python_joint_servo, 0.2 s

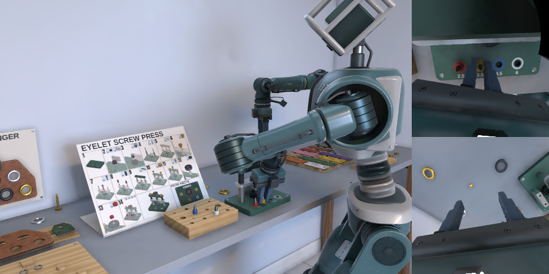R joints 106 80 -103 124 -86 91 21, 351 -340 195, -1 -1 -100, -38 92 0, 67. L joints 72 17 -105 120 -132 72 -119, 307 -38 35, 21 -24 -95, -76 -64 0, 15. Torso joints 429. Base. Camera 134 1192 540, 28 -93 -22, -96 -29 -3
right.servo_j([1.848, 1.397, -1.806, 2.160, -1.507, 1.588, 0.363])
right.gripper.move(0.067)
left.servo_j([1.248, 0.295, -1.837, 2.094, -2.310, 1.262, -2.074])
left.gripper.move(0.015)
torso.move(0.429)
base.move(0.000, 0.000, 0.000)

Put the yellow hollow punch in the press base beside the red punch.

left.servo_j([1.247, 0.295, -1.838, 2.092, -2.311, 1.261, -2.074])
left.gripper.move(0.000)
